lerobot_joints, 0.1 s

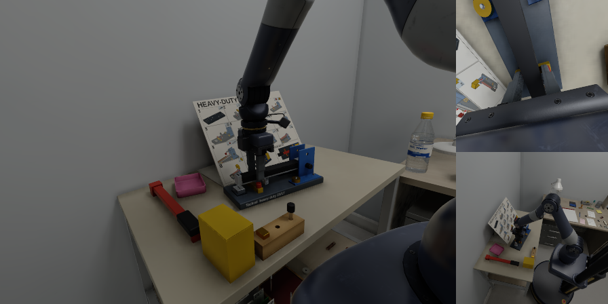R joints -2 48 88 0 43 88, 522 18 68, 0 0 -100, -100 -7 0, 35. Torso joints 537. Camera 24 268 318, 90 -31 -31, -35 -93 -8
{"j1.pos": -2.2, "j2.pos": 48.3, "j3.pos": 88.5, "j4.pos": -0.1, "j5.pos": 43.0, "j6.pos": 88.0, "grip.pos": 32, "t1.pos": 536.9}

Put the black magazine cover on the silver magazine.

{"j1.pos": -2.3, "j2.pos": 48.1, "j3.pos": 88.5, "j4.pos": -0.2, "j5.pos": 43.2, "j6.pos": 88.2, "grip.pos": 38, "t1.pos": 536.9}
